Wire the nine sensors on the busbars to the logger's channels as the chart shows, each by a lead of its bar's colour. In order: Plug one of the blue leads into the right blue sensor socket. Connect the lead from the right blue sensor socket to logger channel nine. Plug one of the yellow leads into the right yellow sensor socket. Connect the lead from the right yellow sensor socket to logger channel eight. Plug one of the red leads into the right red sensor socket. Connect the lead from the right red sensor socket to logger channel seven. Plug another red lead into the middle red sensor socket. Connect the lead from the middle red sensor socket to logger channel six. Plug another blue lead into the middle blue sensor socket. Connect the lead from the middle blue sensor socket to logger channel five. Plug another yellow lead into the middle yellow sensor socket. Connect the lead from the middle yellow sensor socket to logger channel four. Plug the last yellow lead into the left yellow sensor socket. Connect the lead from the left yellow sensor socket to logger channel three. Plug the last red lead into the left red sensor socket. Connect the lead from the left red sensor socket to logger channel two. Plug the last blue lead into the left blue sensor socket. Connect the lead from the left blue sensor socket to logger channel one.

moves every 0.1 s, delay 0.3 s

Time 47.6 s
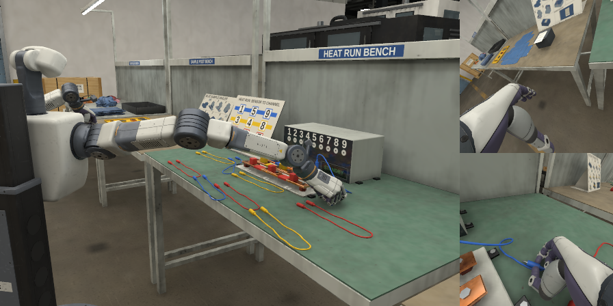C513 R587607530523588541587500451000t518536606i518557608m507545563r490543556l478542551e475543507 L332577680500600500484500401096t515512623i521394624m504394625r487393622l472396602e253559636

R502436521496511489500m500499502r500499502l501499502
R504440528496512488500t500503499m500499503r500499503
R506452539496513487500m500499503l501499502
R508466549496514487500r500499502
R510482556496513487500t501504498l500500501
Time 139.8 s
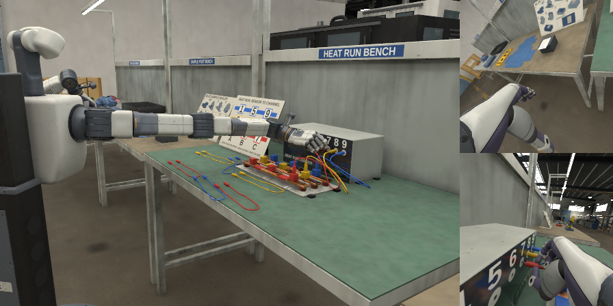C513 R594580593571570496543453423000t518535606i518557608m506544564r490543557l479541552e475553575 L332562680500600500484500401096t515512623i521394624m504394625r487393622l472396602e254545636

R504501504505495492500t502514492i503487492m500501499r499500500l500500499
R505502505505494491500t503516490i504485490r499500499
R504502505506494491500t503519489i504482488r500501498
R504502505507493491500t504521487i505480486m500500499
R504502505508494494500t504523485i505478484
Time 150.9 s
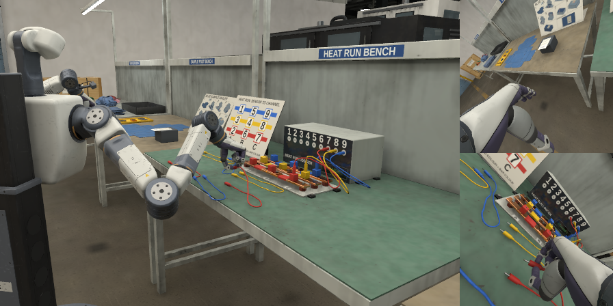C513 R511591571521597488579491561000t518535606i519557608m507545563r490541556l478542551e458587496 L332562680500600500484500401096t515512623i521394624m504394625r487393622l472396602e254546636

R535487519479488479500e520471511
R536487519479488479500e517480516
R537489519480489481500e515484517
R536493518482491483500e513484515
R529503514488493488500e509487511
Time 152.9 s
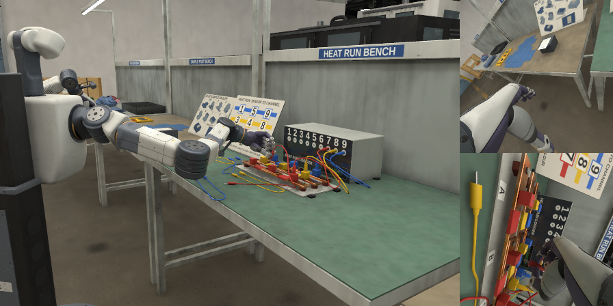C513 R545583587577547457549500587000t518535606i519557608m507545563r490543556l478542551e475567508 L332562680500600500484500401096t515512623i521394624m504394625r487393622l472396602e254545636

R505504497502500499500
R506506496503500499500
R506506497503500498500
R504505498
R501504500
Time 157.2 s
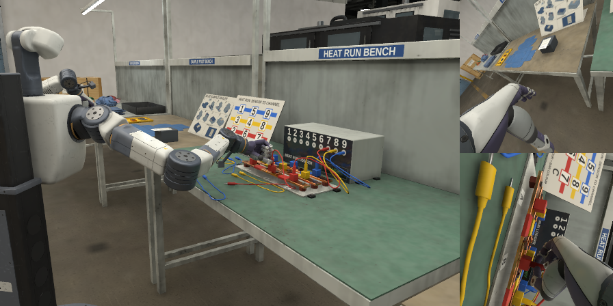C513 R545590587584547475530496595000t516537606i518557609m507545563r490543556l478542551e468574500 L332562680500600500484500401096t515512623i521394624m504394625r487393622l472396602e253546636

R499498500
R490491504t501500500i500502500m500499504r500499502l500499501
R480481507t502501499m500499507r500498506l501498505
R477468508i500500499m500499507r500499505l500499504
R480459506t502500500m500500506r500499503l500499503
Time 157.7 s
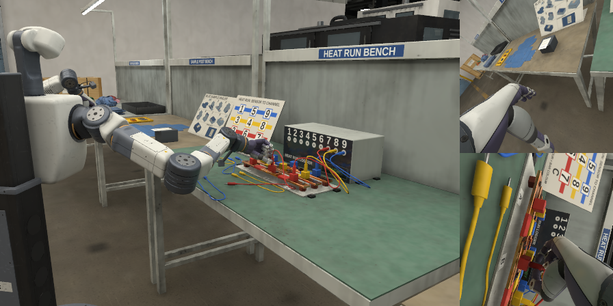C513 R545589587585547475530496595007t515532607i518562609m507545563r490543556l478542551e468575500 L332562680500600500484500401096t515512623i521394624m504394625r487393622l472396602e253545636

R488457504m500500504r500500502l500500502
R495461502r500500502
R499468500m500500502r500500502l501500502e508488508
R500475500r500500502
R500486500r500500502l500500502
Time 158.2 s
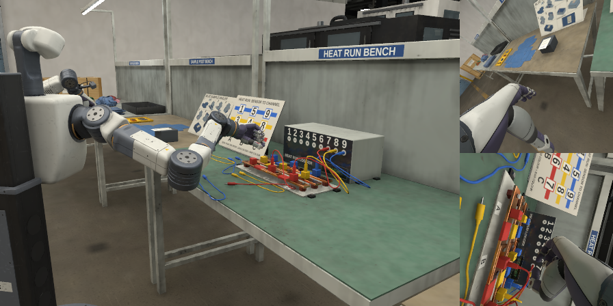C513 R536571591585547475530496595006t517532606i518562608m507543573r490541562l478540556e471572504 L332562680500600500484500401096t515512623i521394624m504394625r487393622l472396602e254545636

Rr500500502l500500502
hold
Rr500499501
Rr500499501
hold
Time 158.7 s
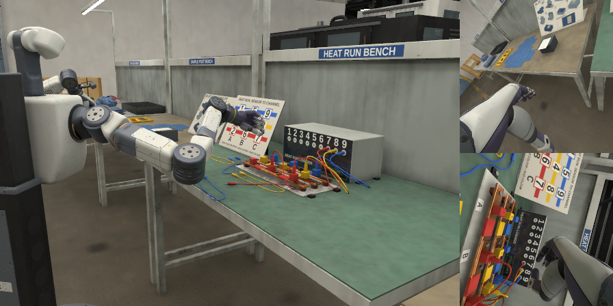C513 R536562591585547475530496595006t518532606i518562608m507543574r490541565l478540559e473569505 L332562680500600500484500401096t515512623i521394624m504394625r487393622l472396602e254545636

R500501502
R499504505500499502500
R497507509499498503500e502501505
R495509512499497504500e503502508
R493512516498496506500e504502510
R491514519498495507500e505501512
R490514522498494508500e505500512
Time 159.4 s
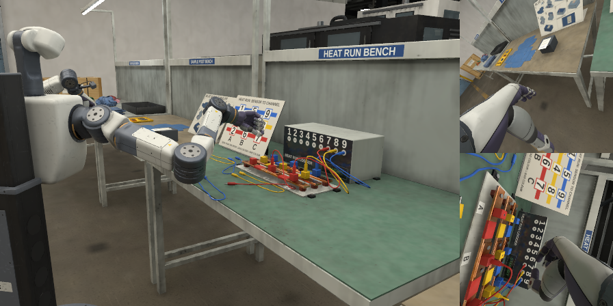C513 R535564592584549476529497596006t518532606i518562608m507543574r490540566l478540559e473569506 L332562680500600500484500401096t515512623i521394624m504394625r487393622l472396602e254545636

R488516524498493509500e506498515
R486516527497492509500e507496518
R484516527496492509500e507497518
R483515527495492510500e507495519
R481514526495492511500e507493519
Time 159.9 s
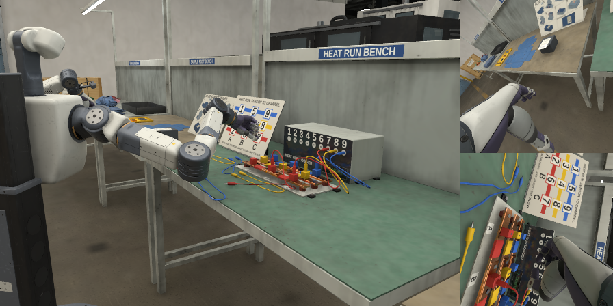C513 R530572604578559482519504598006t518532606i518562608m507543574r490540566l478540559e476569514 L332562680500600500484500401096t515512623i521394624m504394625r487393622l472396602e254545636

R481513525494491510500e507490519
R481512523494491510500e507488518
R482509520493492510500e507485517
R484507515493493510500e506484516
R486504511492493510500e505483513
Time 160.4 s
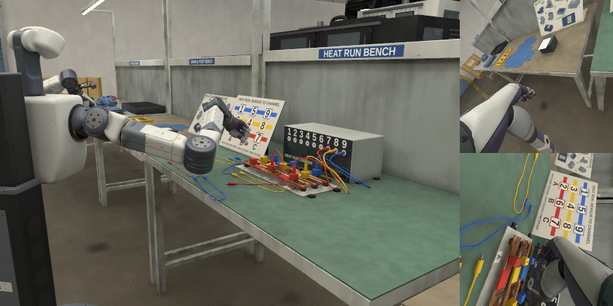C513 R520580618570571487502516599006t518532606i518562608m507543574r490540566l478540559e480564524 L332562680500600500484500401096t515512623i521394624m504394625r487393622l472396602e254545636

R488503506492494510500e505479513
R491501501492496510500e504478509
R495499496492497510500e503477506
R498496491493499510500e502476502
R501495486493500511500e501476498 Le500500501
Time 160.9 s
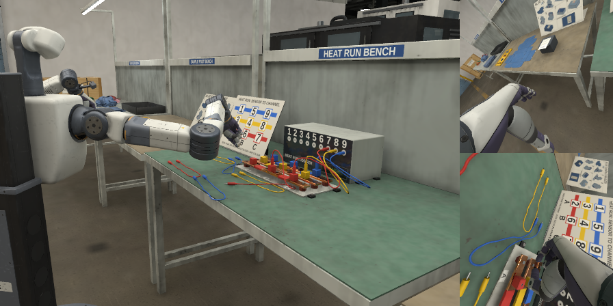C513 R512583624559579484488528595006t518532606i518562608m507543574r490540566l478540559e482556530 L332562680500600500484500401096t515512623i521394624m504394625r487393622l472396602e254545636

R504494481493502511500e500477495
R507493476494503511500e499473491
R508493472496504511500e498480486
R510491468497506512500e496483482
R510493465498507513500e496487482
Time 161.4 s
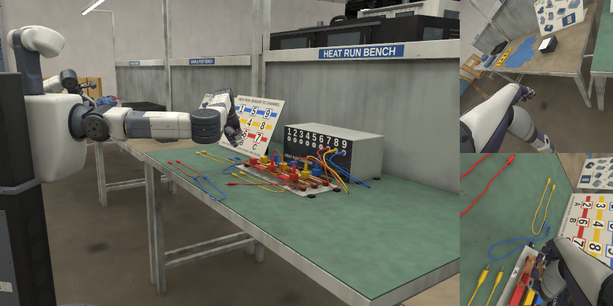C513 R511582617543586473480538590006t518532606i518562608m507543574r490540566l478540559e483541530 L332562680500600500484500401096t515512623i521394624m504394625r487393622l472396602e254546636

R510494463499508514500e495488480
R509495463501508514500e494493478
R508496462502509514500e493493477
R507498462503509514500e493496477
R506500463504509514500e493499478
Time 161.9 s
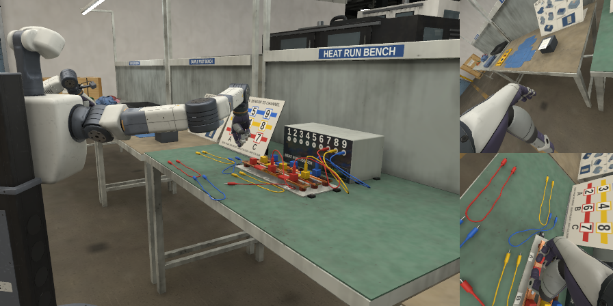C513 R515578599519592466482537591006t518532606i518562608m507543574r490540566l478540559e481534520 L332562680500600500484500401096t515512623i521394624m504394625r487393622l472396602e254546636

R505502466506509514500e492503477
R503504467506509514500e492506478
R502505469507508514500e492509479
R501506472507508513500e493508482
R500507475508507512500e493508483
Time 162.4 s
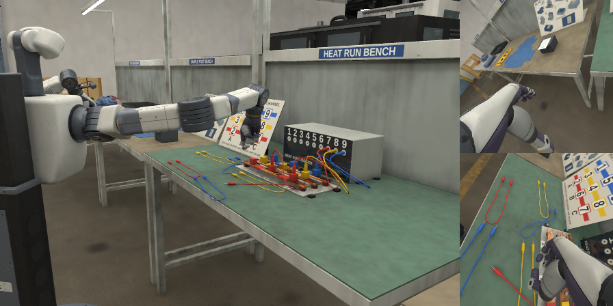C513 R517578581490596473489526596006t518532606i518562608m507543574r490540566l478540559e477534507 L332562680500600500484500401096t515512623i521394624m504394625r487393622l472396602e254546636

R499508477507507511500e493510484
R499508480507506510500e495512487
R499508483507505509500e494512488
R498508486506504508500e496510491
R498507488505504507500e496509492
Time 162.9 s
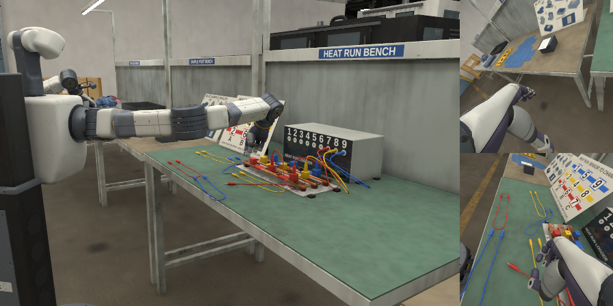C513 R517581568467594488498512599006t518532606i518562608m507543574r490540566l478540559e473539499 L332562680500600500484500401096t515512623i521394624m504394625r487393622l472396602e254546636

R499506491505503506500
R499505493504503504500
R499503495502502503500
hold
R500501499
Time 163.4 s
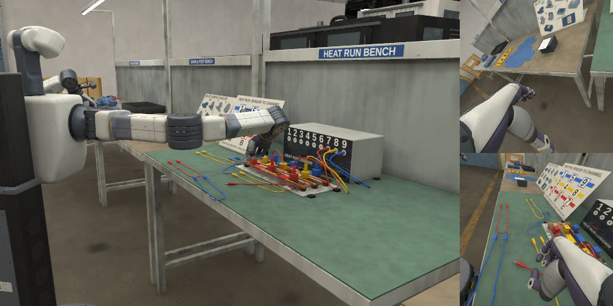C513 R515585562455589499503502600006t518532606i518562608m507543574r490540566l478540559e471543495 L332562680500600500484500401096t515512623i521394624m504394625r487393622l472396602e254546636

R500500500500500500500
hold
R500500500
hold
R498505502
R493514506
R489521510
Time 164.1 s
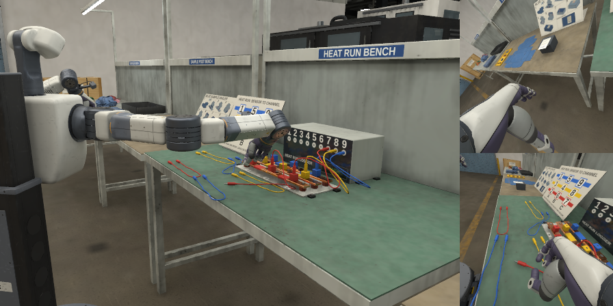C513 R515586561453588502505500600006t518532606i518562608m507543574r490540566l478540559e470544494 L332562680500600500484500401096t515512623i521394624m504394625r487393622l472396602e254546636

R487525512
R486527513
R486528512
R488526510
R491524508
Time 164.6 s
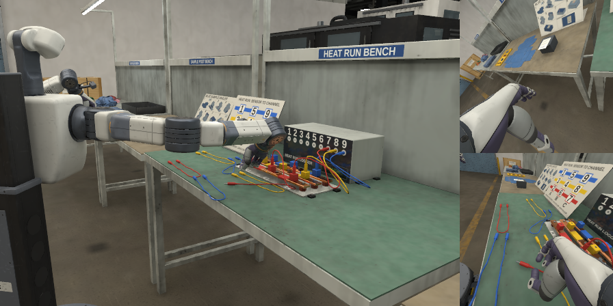C513 R511595565453588502505500600006t518532606i518562608m507543574r490540566l478540559e470546493 L332562680500600500484500401096t515512623i521394624m504394625r487393622l472396602e254546636

R494521506
R497518503
R499512501
hold
R500502499500500499500
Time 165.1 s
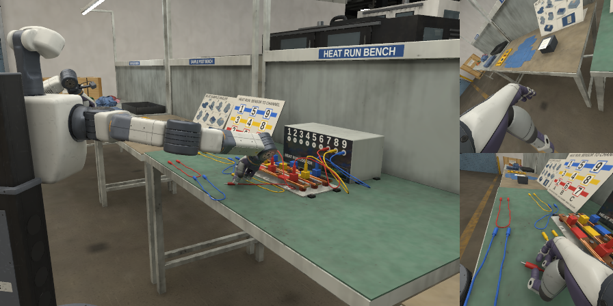C513 R506607570453588502505500600006t518532606i518562608m507543574r490540566l478540559e470548493 L332562680500600500484500401096t515512623i521394624m504394625r487393622l472396602e254546636

hold
hold
Rt499504501i500496501
hold
Ri501496500
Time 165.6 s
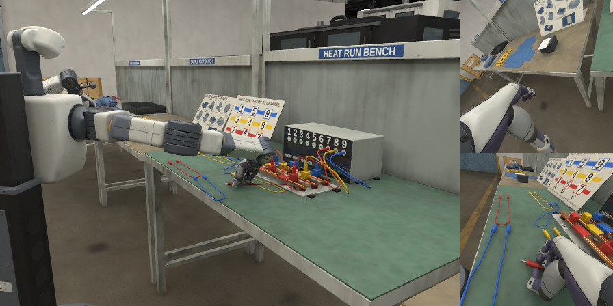C513 R505609570454589502505500600005t518532606i518562607m507543574r490540566l478540559e470548493 L332562680500600500484500401096t515512623i521394624m504394625r487393622l472396602e254546636

Rt500498500i500499500
Rt500500499i500498499m500500499r500500499
Rt500503498i501496498m500500497r500500497l501500498
Rt500504498i501496498
Rt500505498i501495498m500500497r500500497l501500497
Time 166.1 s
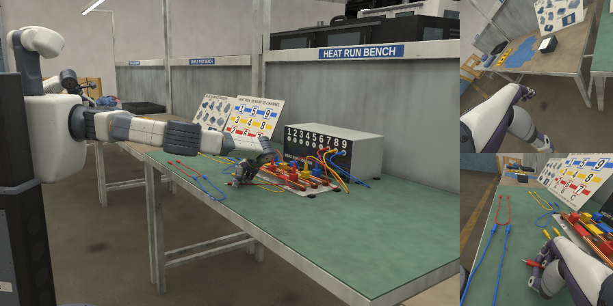C513 R505609570454589502505500600001t518535606i518559608m507543574r490540566l478540559e470548493 L332562680500600500484500401096t515512623i521394624m504394625r487393622l472396602e254546636

Rm500500497r500500497
Rm500500497l500500498
Rm500500497r500500497l500500498
hold
R502491500498501500500m500500497r500501497l500501498
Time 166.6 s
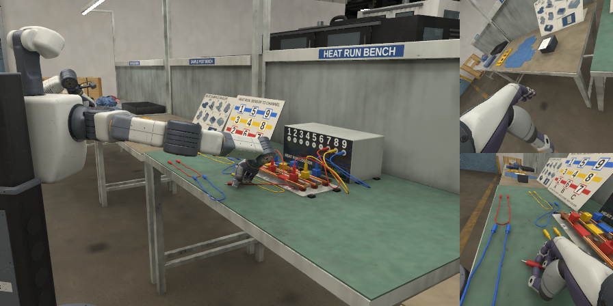C513 R505609570454589502505500600000t518535605i519557607m507543569r490540562l479540556e470548493 L332562680500600500484500401096t515512623i521394624m504394625r487393622l472396602e254546636

R504474501495503500500
R508459503489508500500i500496499m500500497r500501498l500501498
R513453505481513500500t500503499m500501498r500501498l500501498
R517456507476518499500t501504499
R519461508476521497500m500501499r499501499e510482519
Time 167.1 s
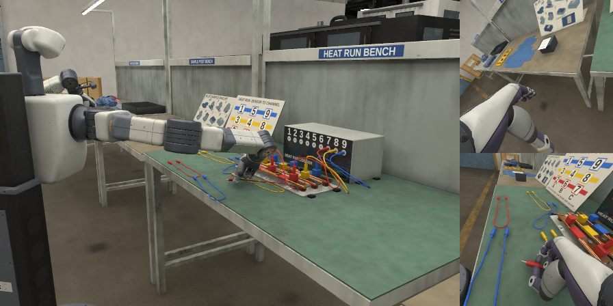C513 R507602570454589499508505600000t518536605i519557607m507543565r490541558l478541553e470546493 L332562680500600500484500401096t515512623i521394624m504394625r487393622l472396602e254546636

R519465508477522495500t501505498i501495497m500501499r499501499e509488519
R519466507479524494500r500502499
R519469507481525492500
R520473507483526490500
R522476508485527488500
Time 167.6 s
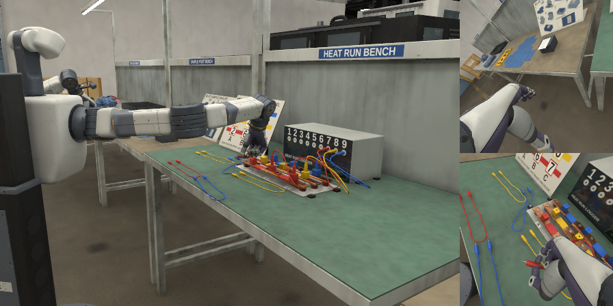C513 R517579573454587480546542578001t518536606i518557608m507545563r490542556l478542551e474535502 L332562680500600500484500401096t515512623i521394624m504394625r487393622l472396602e254546636

R524479509487527487500
R525483510489526486500
R526487510491526484500
R528491511493527482500
R528494511495526481500
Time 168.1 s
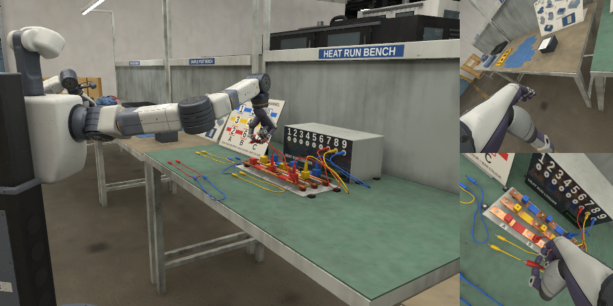C513 R528567577462590478583543536001t518536606i518557608m507545563r490543556l478542551e479534514 L332562680500600500484500401096t515512623i521394624m504394625r487393622l472396602e254546636

R528497511498525480500
R529499511499525479500
R529500511501524478500
R529502512502523476500
R529503512504521475500
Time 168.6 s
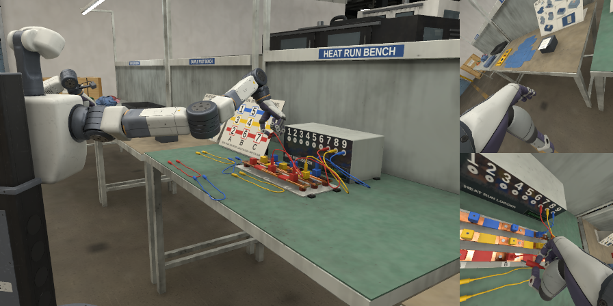C513 R544564583485598485599513490001t518536606i518557608m507545563r490543556l478542551e483541527 L332562680500600500484500401096t515512623i521394624m504394625r487393622l472396602e254546636

R530504513506520475500
R531506513507518474500
R531509513509517474500
R532513513510515473500
R533517513511514472500
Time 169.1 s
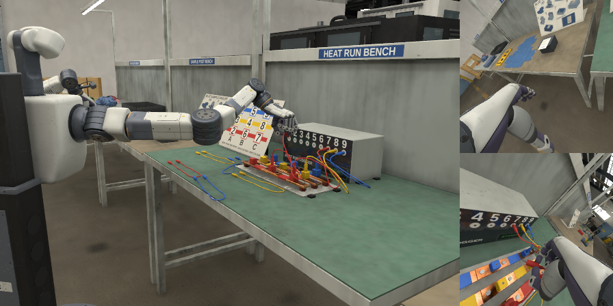C513 R561566589523597493585476453001t518535606i518557608m507545563r490543556l478542551e484548537 L332562680500600500484500401096t515512623i521394624m504394625r487393622l472396602e254546636

R533521514511512473500
R532523514512510475500
R528524513510507480500
R522524510506504486500
R514519507503502492500
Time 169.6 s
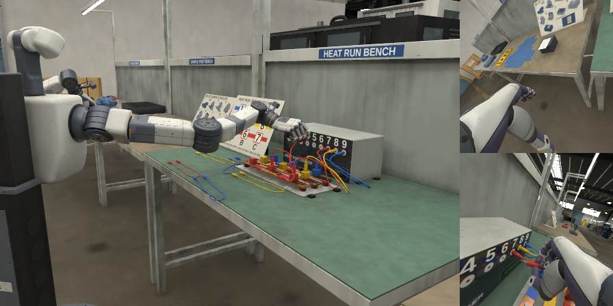C513 R577573596560580499557456431001t518535606i518557608m507545563r490543556l478542551e483556547 L332562680500600500484500401096t515512623i521394624m504394625r487393622l472396602e254546636

hold
R501502501i501496498
Rt501503499i501497499m500500501r499500501
Rt500502499i500498499m500499502r500499502l501499501
Rm500499503r500499503l501499502
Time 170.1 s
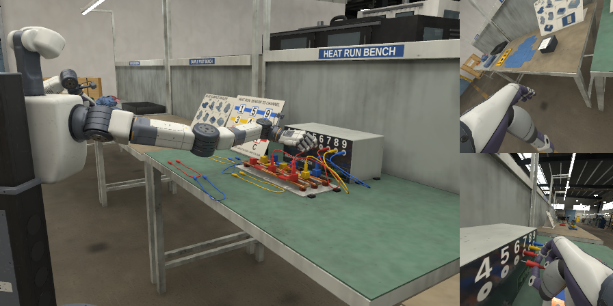C513 R586581600573568502545453424001t518536606i519557608m507545563r490543556l478542551e479562560 L332562680500600500484500401096t515512623i521394624m504394625r487393622l472396602e254546636

Rm500499503r500499503
Rl500500502
hold
R501500500t501503499i501496499m500500501
R506502501500503501500t501504498i501496498
R508502503499505502500m500501499r500500499l500500499
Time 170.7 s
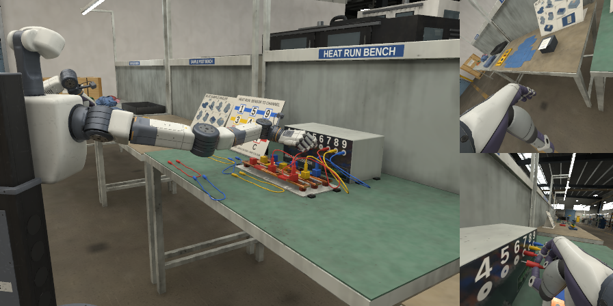C513 R586581600573568502545453424001t518535606i518558608m507544566r490542560l478541554e479562560 L332562680500600500484500401096t515512623i521394624m504394625r487393622l472396602e254546636

R506501505499504502500m500501498r500500498
R503500504t501505498i501495498m500501497r500501497l500501498
R503500502i501496498
R504500502t500504499i500496498
R503499502t501504499
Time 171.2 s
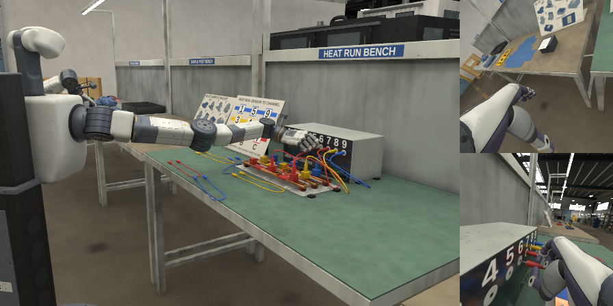C513 R588581601572570498543453422001t518535606i519557608m507545565r490542558l478541553e476559572 L332562681500600500484500401096t515512623i521394624m504394625r487393622l472396602e254546636

R501498503
R501498502t502505498i501495498
Rt502506497i501494497m500500499l501500499
R500499502t502507497r500500499
Rt502508496i501493496l500500499
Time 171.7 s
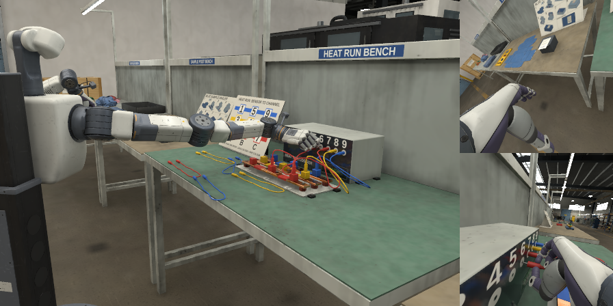C513 R589581602572570497542453422001t518535606i518557608m507545564r490543557l478542552e474556577 L332562680500600500484500401096t515512623i521394624m504394625r487393622l472396602e254546636

Rt501509496i502491496
hold
hold
R500502500t501508496i501492495
R499502500
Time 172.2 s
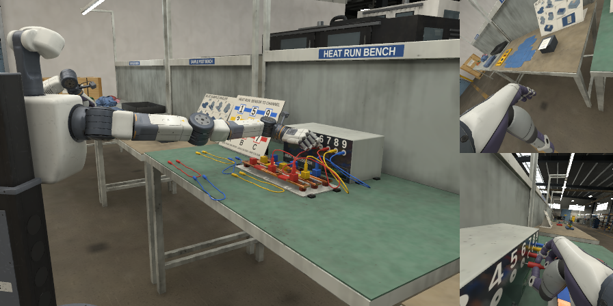C513 R589580602572569497542453422000t517536606i519557608m507545563r490543556l478542551e474556578 L332562680500600500484500401096t515512623i521394624m504394625r487393622l472396602e254546636

R495503497t501506497i501494496
R491501494t501504499i501496498
R492499494t500503499m500500501r500500501l501500501
Rt500504498m500500502
Rt500503498r500500502l501499502
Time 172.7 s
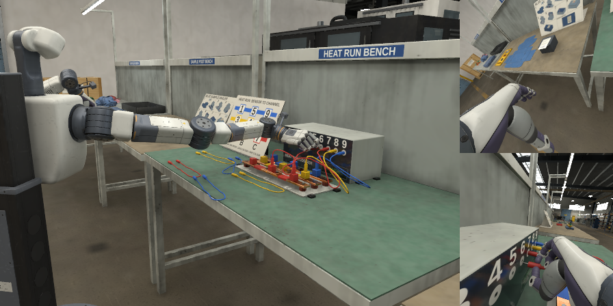C513 R587581601572569497542453422000t517535606i519557608m507545563r490543556l478542551e477560570 L332562680500600500484500401096t515512623i521394624m504394625r487393622l472396602e254546636

Ri500497498m500499502r500499502
Rm500499502l500499502
Rr500499501
Rm500500502r500500501
hold
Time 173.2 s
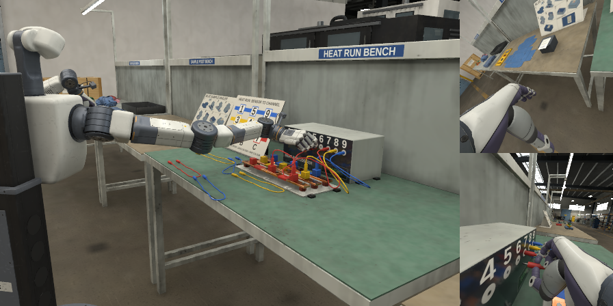C513 R586581600572570497542453422000t517535606i519557608m507544566r490542559l479540553e477561567 L332562680500600500484500401096t515512623i521394624m504394625r487393622l472396602e254546636

hold
R505500500500500499500t501504499i501496498
R509500501501499498500m500500499r500500499
R508500502501499498500m500500498l501501499
R505500503t500504498r499500498
R504500503
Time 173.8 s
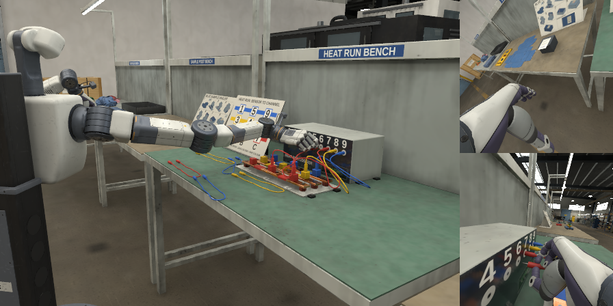C513 R588581601573569498542453422000t517535606i519557608m507544567r490542559l478540554e477560570 L332562680500600500484500401096t515512623i521394624m504394625r487393622l472396602e254546636

R503500503
R502499502
R501499502
R500499502
R500499502t501505498i500494497m500501498r500501499l500500499
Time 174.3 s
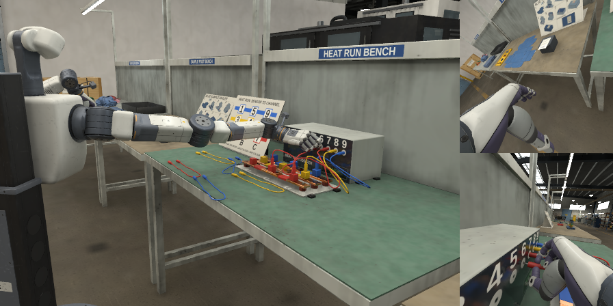C513 R590581602573568499542453422000t517535606i519557608m507544566r490542558l479541553e474556578 L332562680500600500484500401096t515512623i521394624m504394625r487393622l472396602e254546636

Rt502506498i501494497
Rt502507497i501493496m500501498r500501498l500500499
Rt502508496i502492495
Rt502509496i502491495l500501499
hold
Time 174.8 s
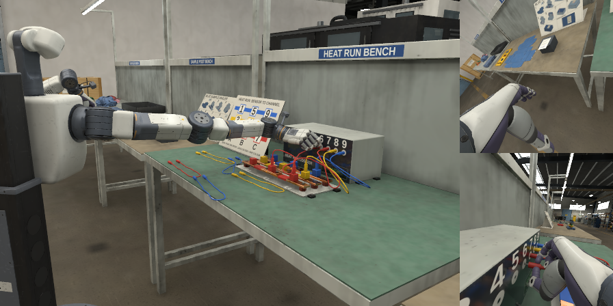C513 R590580602573568499542453422000t517536606i519557608m507545564r490543557l478541552e473555580 L332562680500600500484500401096t515512623i521394624m504394625r487393622l472396602e254546636

R501501502501499498500t502515492i502485491r500500501l501500500
R502502503503497494500t504522485i504479484m500500501
R504502504504495492500t504524483i504477482m500499500
R504503504505493491500r500500499
R504502504506493491500m500500499
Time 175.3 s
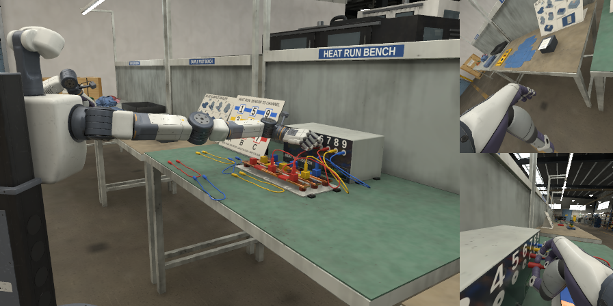C513 R590580603576565501541453422000t516536606i519557609m507545563r490543557l478542551e474558576 L332562680500600500484500401096t515512623i521394624m504394625r487393622l472396602e254546636

R504501505507493491500
R505501506508495494500i506476481
R505501505507497499500
R504502505506499502500
R504502505506499503500
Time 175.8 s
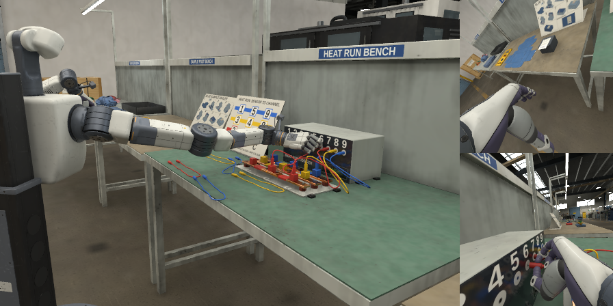C513 R592580604584553515542455421000t515537606i518558609m507545563r490543556l479541551e478564564 L332562680500600500484500401096t515512623i521394624m504394625r487393622l472396602e254546636

R504502505506499504500
R504501505506499504500
R504502505505499503500
R504502505504499502500
R503501504503499502500
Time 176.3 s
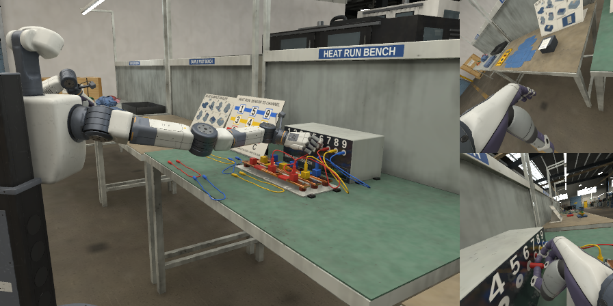C513 R593580604581555520544465417000t514537605i518558609m507545563r490543556l479541551e478563564 L332562680500600500484500401096t515512623i521394624m504394625r487393622l472396602e254546636

R503501504
R503501504502499501500
R503501505
hold
hold
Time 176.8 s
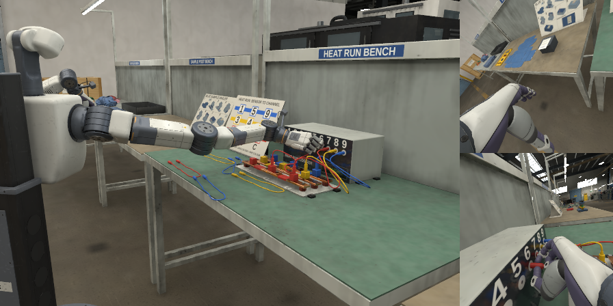C513 R593580605579556524545471416000t515537605i518558609m507545563r490543556l479541551e478562565 L332562680500600500484500401096t515512623i521394624m504394625r487393622l472396602e254546636

R500501500500500500500t506523485r500501500
R498501500500499500500t505517490i504481487m500499502r500499502l500500501
R498501500t504505497i502494494m500499506r500498506l500499503
Rt503496500i500503498m500497508l500499505
Rt502494501i499504498m500499508r500499508l500499504
